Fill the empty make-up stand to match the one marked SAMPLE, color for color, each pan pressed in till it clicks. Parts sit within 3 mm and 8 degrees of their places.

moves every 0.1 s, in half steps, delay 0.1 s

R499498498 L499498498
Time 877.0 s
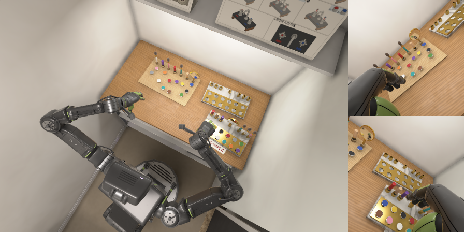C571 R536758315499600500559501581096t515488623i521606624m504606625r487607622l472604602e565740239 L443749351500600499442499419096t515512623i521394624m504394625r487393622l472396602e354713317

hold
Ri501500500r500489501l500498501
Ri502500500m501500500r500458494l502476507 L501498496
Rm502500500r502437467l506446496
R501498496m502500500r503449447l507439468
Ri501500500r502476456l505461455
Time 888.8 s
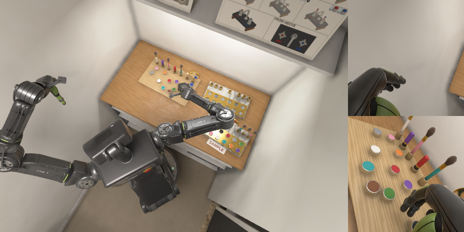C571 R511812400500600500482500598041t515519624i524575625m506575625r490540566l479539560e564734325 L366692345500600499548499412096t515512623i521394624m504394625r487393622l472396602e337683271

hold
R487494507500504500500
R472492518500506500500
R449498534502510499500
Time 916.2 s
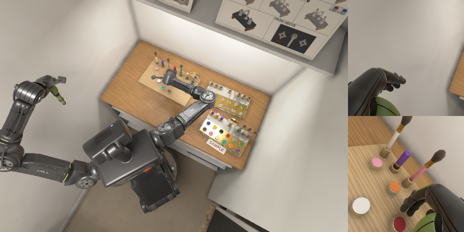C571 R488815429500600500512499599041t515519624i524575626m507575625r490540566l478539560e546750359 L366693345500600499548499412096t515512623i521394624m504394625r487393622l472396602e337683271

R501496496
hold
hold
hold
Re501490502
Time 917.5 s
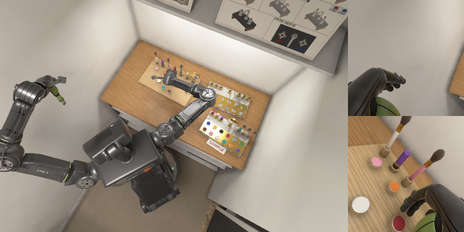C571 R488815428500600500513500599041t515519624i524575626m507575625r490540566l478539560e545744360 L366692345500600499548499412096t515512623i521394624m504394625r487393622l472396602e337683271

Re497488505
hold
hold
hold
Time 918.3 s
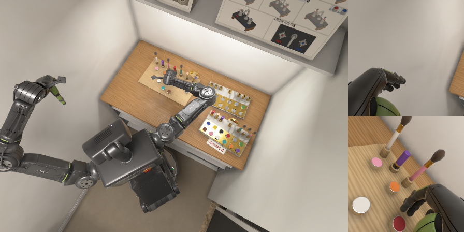C571 R489815429500600500513500599041t515519624i524575626m507575625r490540566l478539560e544742361 L366692345500600499548499412096t515512623i521394624m504394625r487393622l472396602e337682271

R500516500
R499508498
hold
hold
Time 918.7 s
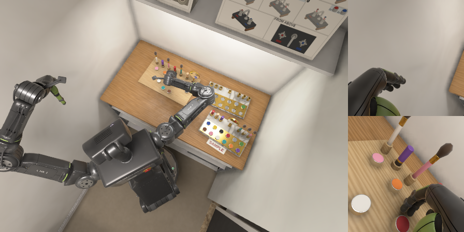C571 R489819430500600500513500599041t515519624i524575626m507575625r490540566l478539560e543743362 L366692345500600499548499412096t515512623i521394624m504394625r487393622l472396602e337682271

hold
Rt500506500i500493500m499494500
Rt500512500i500487500m499488500
Ri500493499m500488500
Rt500504500i500493499m500495500
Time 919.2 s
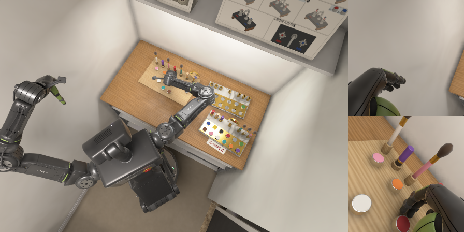C571 R489819430500600500513500599030t515524624i524569626m506570625r490540566l478539560e543743362 L366692345500600499548499412096t515512623i521394624m504394625r487393622l472396602e337682271

Ri500497499m500499499
Rt501506498i499495499m500497498r500500499l501500499
Rt502511497i499494499m500496498r500500497l501500497
Rt502512496m500495498
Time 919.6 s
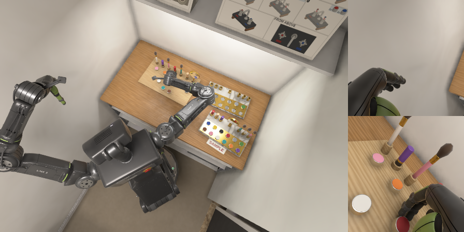C571 R489819430500600500513500599025t514525625i524565625m506566626r490540566l478539560e543743362 L366692345500600499548499412096t515512623i521394624m504394625r487393622l472396602e337682271

R499496498t501512497i499493498r500500497l501500497
R499484496r500500497l501501497
R505468495
R523450484m500495498r500500497l500500498
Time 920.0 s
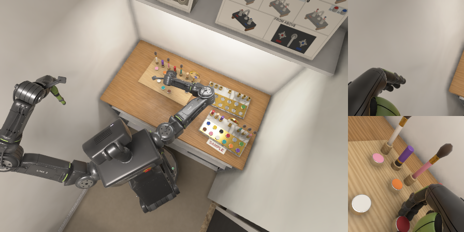C571 R489818430500600500512500599023t515527624i524564626m506565625r490540562l479539556e544743362 L366692345500600499548499412096t515512623i521394624m504394625r487393622l472396602e337682271

R542440470500502500500r500501497l500500498
R565448456500506500500
R581466447500508500500
R589482445500508500500r500501498l500501498e551508412
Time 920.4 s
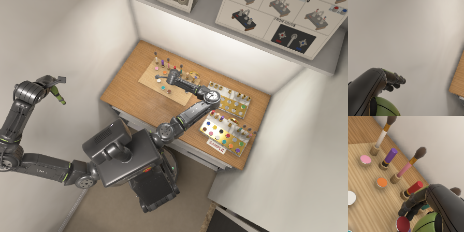C571 R497808424500600501515499599023t515527624i524564625m506565625r490541558l479540553e552741352 L366692345500600499548499412096t515512623i521394624m504394625r487393622l472396602e337682271

R590494447498508501500e546516407 Le503506503
R592498451498508501500
R593496453500508500500r499501499l500501499
R595500452499508498500
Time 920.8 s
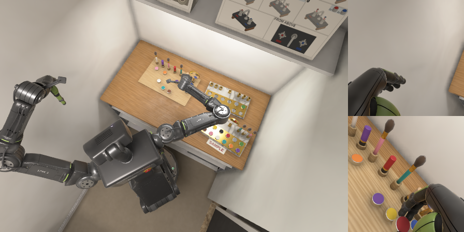C571 R517806413500600501521500598023t515527624i524564625m506565625r490542557l479541551e562743332 L366692345500600500548499412096t515512623i521394624m504394625r487393622l472396602e337683272

R594498455499508498500e516506413
R596498456500510500500
R596498458500510500500
R599498459500508500500
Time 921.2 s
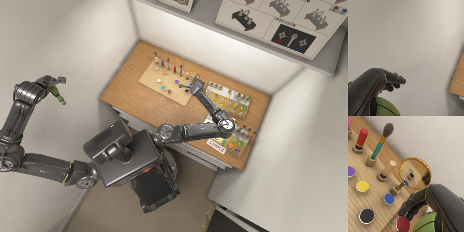C571 R538806403500600501527499596023t515527624i524564625m506565625r490542556l478542551e566744312 L366692345500600499548499412096t515512623i521394624m504394625r487393622l472396602e337683272

R598498464500508500500e498498438
R599498466500510500500e496500447
R599498468500510500500
R600498470499508498500
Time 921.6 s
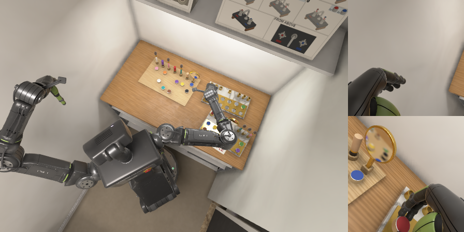C571 R559806395500600500533500594023t515527624i524564625m506565625r490542556l478542551e565743298 L366692345500600500548499412096t515512623i521394624m504394625r487393622l472396602e337683272

R600498472499508498500
R599500474500510500500e497500482
R599504476500510500500e500506492
R592514480500506500500e501512502 Le503504503
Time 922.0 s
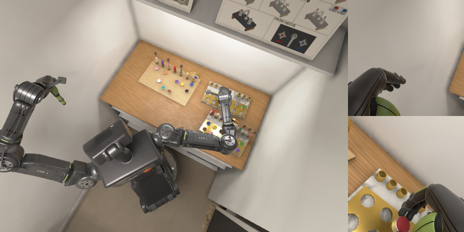C571 R581806389500600500540500592023t515527624i524564625m506565625r490542556l478542551e565741292 L366692345500600500548499412096t515512623i521394624m504394625r487393622l472396602e337683271

R581522485500504500500e500520506
R551526491e501518510
R524526496
R506514498
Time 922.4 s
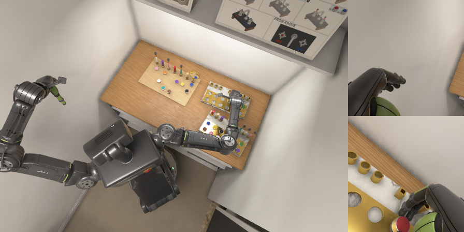C571 R599811385500600500543500590023t515527624i524564625m506565625r490542556l478542551e565744293 L367692344500600500548500412096t515512623i521394624m504394625r487393622l472396602e337683272

hold
hold
hold
R498498501
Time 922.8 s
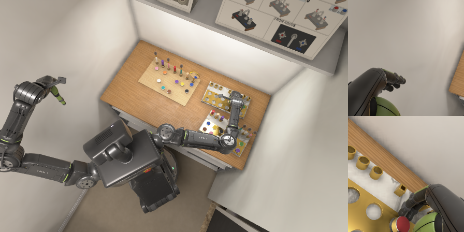C571 R600813385500600500543500590023t515527624i524564625m506565625r490542556l478542551e565745294 L366692344500600500548499412096t515512623i521394624m504394625r487393622l472396602e337683272

hold
R497498503
hold
R496498501
hold
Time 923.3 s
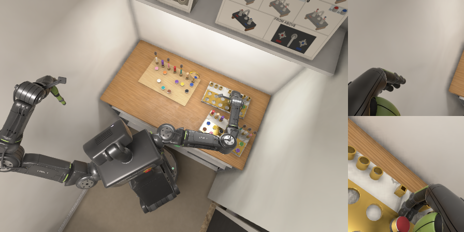C571 R600813385500600500543500590023t515527624i524564625m506565625r490542556l478542551e565745294 L366692345500600500548500412096t515512623i521394624m504394625r487393622l472396602e337683272

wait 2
R498498501
R498502501
R498504499
R498506499
R498508499
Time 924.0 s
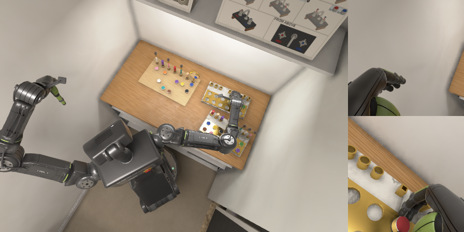C571 R599814385500600500543500590023t515527624i524564625m506565625r490542556l478542551e565745295 L366692345500600500548500412096t515512623i521394624m504394625r487393622l472396602e337683272

R498508501t502512498i499494499r500501500
R498504501
R498502499
hold
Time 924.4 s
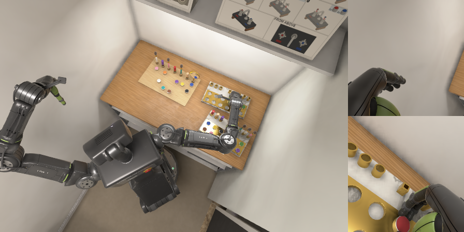C571 R599816385500600500543500590023t515527624i524565626m506565625r490543556l478542551e565746295 L366692345500600500548500412096t515512623i521394624m504394625r487393622l472396602e337683272

R498498499
hold
hold
hold
R498496499
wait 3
Rt501506499i500496499m500497500
